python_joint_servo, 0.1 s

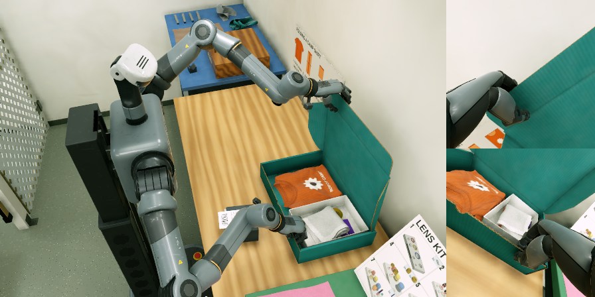R joints -3 63 -32 127 12 -57 60, 490 -263 75, 8 0 -100, 100 -2 8, 0, tips 17 39 123, 24 53 125, 6 55 124, -13 55 121. L joints 123 40 -123 91 47 -45 110, 750 5 401, 48 0 -88, -88 -1 -48, 26, tips 17 -26 124, 25 -68 125, 6 -68 125, -15 -68 121. Torso joints 695. Base. Camera 150 -935 1214, 12 71 -69, 97 -23 -6
right.servo_j([-0.049, 1.101, -0.557, 2.215, 0.214, -0.991, 1.053])
right.gripper.move(0.000)
right.move_thumb(0.017, 0.039, 0.123)
right.move_index(0.024, 0.053, 0.125)
right.move_middle(0.006, 0.055, 0.124)
right.move_ring(-0.013, 0.055, 0.121)
left.servo_j([2.141, 0.701, -2.145, 1.591, 0.825, -0.785, 1.916])
left.gripper.move(0.026)
left.move_thumb(0.017, -0.026, 0.124)
left.move_index(0.025, -0.068, 0.125)
left.move_middle(0.006, -0.068, 0.125)
left.move_ring(-0.015, -0.068, 0.121)
torso.move(0.695)
base.move(0.000, 0.000, 0.000)

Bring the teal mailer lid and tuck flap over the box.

right.servo_j([-0.049, 1.101, -0.556, 2.217, 0.213, -0.995, 1.055])
right.move_thumb(0.021, 0.055, 0.117)
right.move_index(0.023, 0.044, 0.121)
right.move_middle(0.006, 0.050, 0.121)
right.move_ring(-0.013, 0.054, 0.120)
left.servo_j([2.130, 0.699, -2.145, 1.588, 0.811, -0.785, 1.926])
left.gripper.move(0.025)
left.move_thumb(0.017, -0.025, 0.124)
